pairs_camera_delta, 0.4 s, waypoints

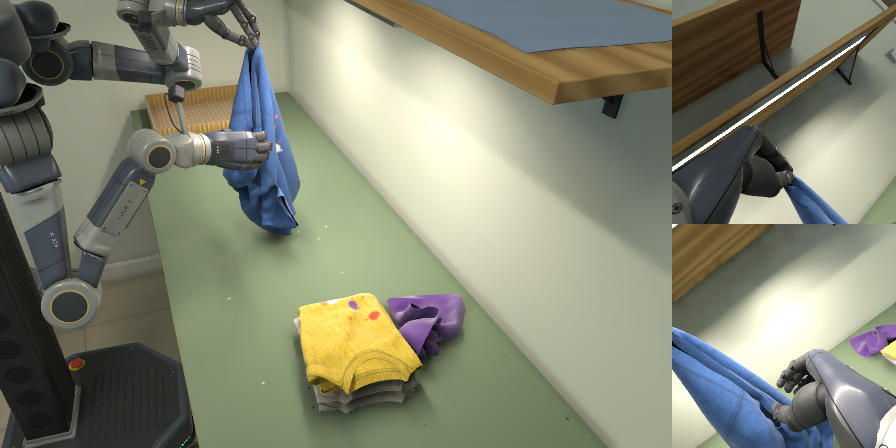R -175 -183 1125, 20 -26 95, 98 13 -17, 22, tips 15 29 125, 21 65 126, 4 66 125, -13 66 122, -28 68 109. L -169 -369 1083, 70 60 40, -72 57 40, 0, tips 14 -40 125, 18 -49 125, 4 -49 126, -13 -47 122, -28 -49 109. Base. Camera 1563, 1 -83 -56

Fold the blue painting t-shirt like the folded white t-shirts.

R: position x=-4 y=-1 z=+20 rotation rx=-0.1 ry=+3.8 rz=+2.4 grip=+1 thumb thumb_x=+0 thumb_y=+0 thumb_z=+0 index index_x=+1 index_y=+0 index_z=-1 middle middle_x=+0 middle_y=+0 middle_z=+0 ring ring_x=+0 ring_y=+0 ring_z=+0 little little_x=+0 little_y=+0 little_z=+0 | L: position x=+0 y=+0 z=+0 thumb thumb_x=+3 thumb_y=-21 thumb_z=-8 index index_x=+2 index_y=+11 index_z=-5 middle middle_x=+0 middle_y=+6 middle_z=-3 ring ring_x=+0 ring_y=-1 ring_z=+0 little little_x=+0 little_y=+0 little_z=+0 | base forward=+0 left=+0 turn_left=+0.0
